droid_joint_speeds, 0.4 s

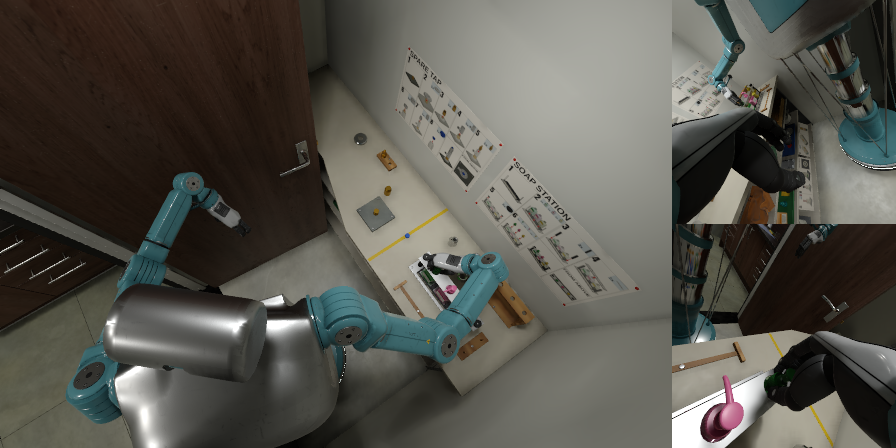R joints -32 40 56 68 87 -92 -103, 122 -603 990, 1 3 -100, 72 70 3, 18, tips 16 30 124, 24 63 125, 5 63 125. L joints 57 1 -51 52 79 -98 -95, 431 4 1070, -2 -2 -100, 71 71 -3, 45, tips 16 -17 125, 24 -76 126, 6 -77 126. Torso joints 524. Base. Camera -44 -221 2169, 34 -8 -94, -28 -96 -2

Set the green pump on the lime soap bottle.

[-0.08, -0.26, 0.20, 0.33, -0.09, 0.27, 0.54, 0.97, 0.000, 0.000, 0.000, 0.000, 0.000, 0.000, 0.000, 0.000, 0.000, 0.00, 0.00, 0.00, 0.01, 0.00, 0.00, 0.00, 0.54, 0.000, 0.000, 0.000, 0.000, 0.000, 0.000, 0.000, 0.000, 0.000, 0.000, 0.000, 0.000, 0.000]
